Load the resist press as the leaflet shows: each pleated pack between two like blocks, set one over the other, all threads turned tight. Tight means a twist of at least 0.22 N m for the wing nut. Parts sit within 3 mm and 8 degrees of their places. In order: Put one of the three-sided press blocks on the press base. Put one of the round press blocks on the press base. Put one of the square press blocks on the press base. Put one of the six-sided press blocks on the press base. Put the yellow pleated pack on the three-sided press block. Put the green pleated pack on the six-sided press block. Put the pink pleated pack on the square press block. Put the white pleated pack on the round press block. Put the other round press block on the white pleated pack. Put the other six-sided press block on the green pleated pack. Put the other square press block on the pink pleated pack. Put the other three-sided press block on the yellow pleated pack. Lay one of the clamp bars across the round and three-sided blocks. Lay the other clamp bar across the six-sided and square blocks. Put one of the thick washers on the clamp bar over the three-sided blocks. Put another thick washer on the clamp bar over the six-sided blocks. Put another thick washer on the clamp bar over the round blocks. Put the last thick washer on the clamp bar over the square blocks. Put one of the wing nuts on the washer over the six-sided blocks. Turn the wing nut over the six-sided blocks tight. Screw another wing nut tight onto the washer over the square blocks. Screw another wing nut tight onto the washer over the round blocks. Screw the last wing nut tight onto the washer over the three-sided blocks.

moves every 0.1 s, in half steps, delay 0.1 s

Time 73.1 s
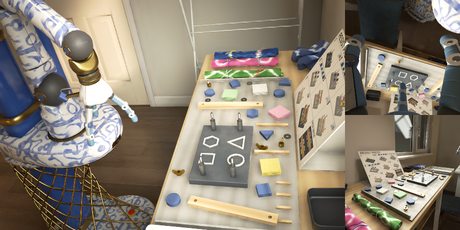C536 R428643448500600501541499591142t500418647i571541647m429541647e370551497

hold
B503503502
B509509506
B518518511
B526527516
B533534521
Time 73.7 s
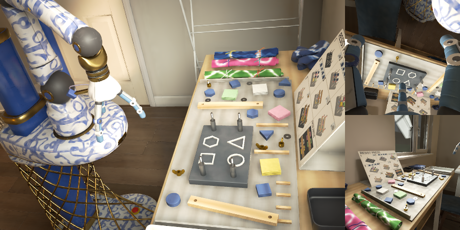C536 R439643454500600501539499592142t500418647i571541647m429541647e380551501

B538539525
B542543527
B544545528
B543544527
B539541525
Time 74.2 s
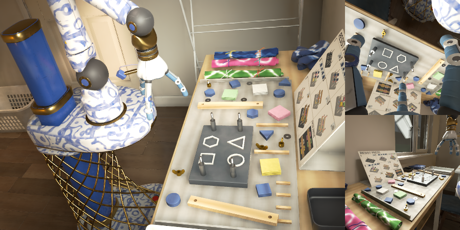C536 R474643475500600501529499596142t500418647i571541647m429541647e409551515

B535536523
B529530519
B522522514
B513514508
hold
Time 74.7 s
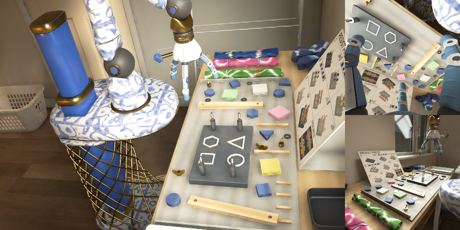C536 R494643489500600501523499597142t500418647i571541647m429541647e427551525

hold
hold
hold
hold
hold
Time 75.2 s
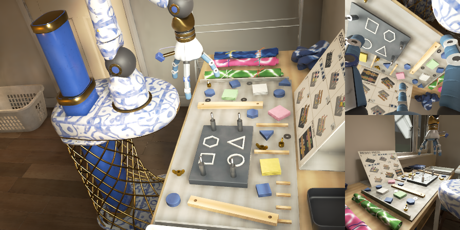C536 R494643489500600501523499597142t500418647i571541647m429541647e427551526

R512496497500506500500t500501500i499500500m501500500
R528496496500514500500t500507500i494497500m506497500
R550512492500526500500t500512500i490494500m510494500
R570534489500536500500t500511500i491494500m509494500
R584552487499542498500t500509499i491495499m509495499
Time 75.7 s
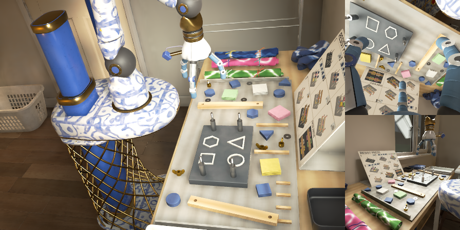C536 R504646488499600501540499592125t500429647i561535647m439535647e438552523

R589564485499546498500t500506500i491495500m509495500
R589570485499546498500t500505500i490495500m510495500
R587572486499546498500t500505500i490494500m510494500
R585574486498546499500t500507500i490494500m510494500
R583576485497544497500t500508500i490494500m510494500
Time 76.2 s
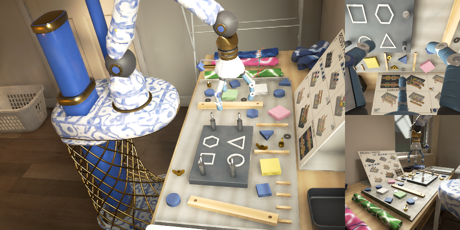C536 R527665484499600501575501566097t500439647i547527647m453527647e467560517

R582580487499542496500t500508500i490494500m510494500
R580580488499540498500t500508500i490494500m510494500
R570576489499536498500t500508500i490494500m510494500
R557572490499530496500t500508500i490494500m510494500
R537556492499520496500t500510500i495497500m505497500
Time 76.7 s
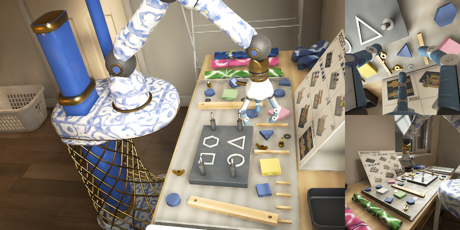C536 R547686481499600501593501537066t500452647i533519647m467519647e489576513

R520538496499512498500t500512500i496498500m504498500
R508520498t500512500
Rt500503499i493496498m507496498
Rt500512496i481489493m519489493
R500498500t500502499i498499499m502499499
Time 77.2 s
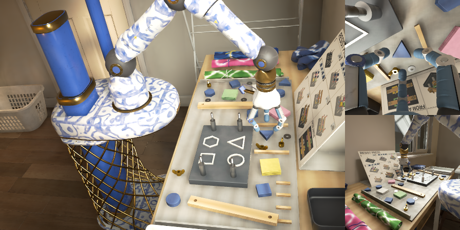C536 R549691481500600500595500531042t500465646i523513645m477513645e493580513

Rt500510498i493496497m507496497
Rt500498502i510506503m490506503
R500506500t500501502i503502503m497502503
R498518501499498498500t500501502
R498526499t500501501i502501501m498501501
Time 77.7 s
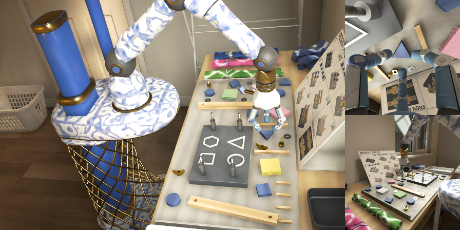C536 R549693481500600500595500532041t500470647i524514647m476514647e493581512

R498528499500498500500t500507498i491495497m509495497
R500526500t500502500i499499500m501499500
R500522500t500505498i493496498m507496498
R500514500t500498501i503502501m497502501
hold
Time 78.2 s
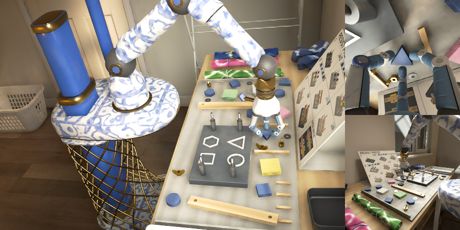C536 R549699480500600500594500533030t500475645i519511645m481511645e495584511

hold
hold
hold
Rt500505500i497498500m503498500
hold
Rt500505500i497498500m504498500
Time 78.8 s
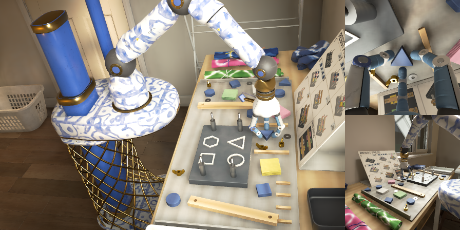C536 R549699480500600500594500533032t500477647i521512646m479512646e495584511

Rt500505500i496498500m504498500
Rt500505500i497498500m503498500
Rt500505500i496498500m504498500
Rt500502499i498499499m502498499
Rt500505497i494496497m507496497
Rt500509495i489493494m511493494
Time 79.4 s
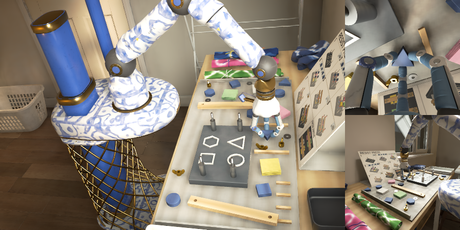C536 R549699480500600500594500533025t500481647i518511647m482511647e495584511

Rt500510495i488493494m512493494
R500496500t500509496
R500492500
R498480499
R493460498500498500500
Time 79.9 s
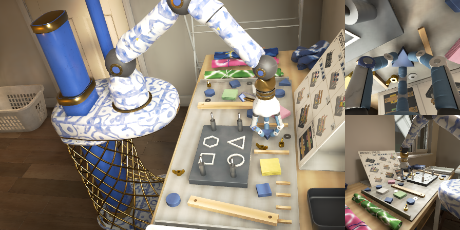C536 R549698480500600500594500533023t500482646i517510646m483511646e494583511

R477440492500488500500e470462511
R456422483500478500500e450448506
R432424473501466502500
R411442463499454502500
R411482463499454502500
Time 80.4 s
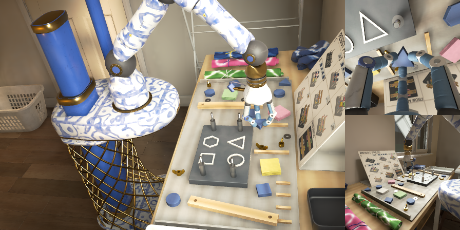C536 R538681476501600500586499551023t500482646i517510646m483511646e480569511

R425532469501460502500
R451558481501474502500
R476556490501488502500
R491536498
R498516501
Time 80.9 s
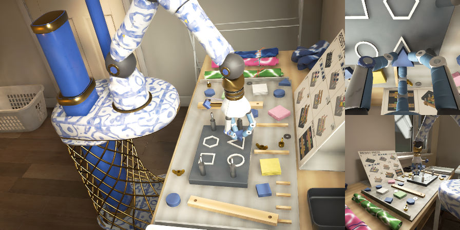C536 R524690470500600500570500572023t500482646i517510646m483511646e478570505

hold
hold
R499504498
R499506496499500498500
R499506496
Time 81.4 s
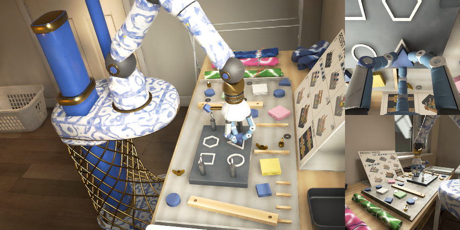C536 R523692470500600500570500572023t500482646i517510646m483511646e479570504

R499506498
R500508500
R500508500
R500506500
hold
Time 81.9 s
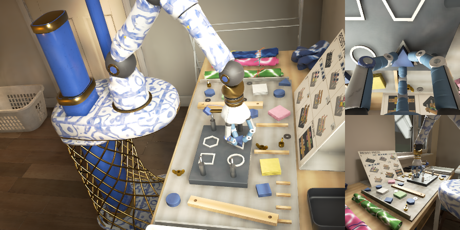C536 R523694470501600500570500571023t500482646i517510646m483511646e480571504

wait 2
Rt500504498i494497497m506496497
R500500500t500501500i499500500m501500500
Rt500499500i501500500m499501500
Rt500499500i501501500m499501500
Rt500498500i502501500m498501500
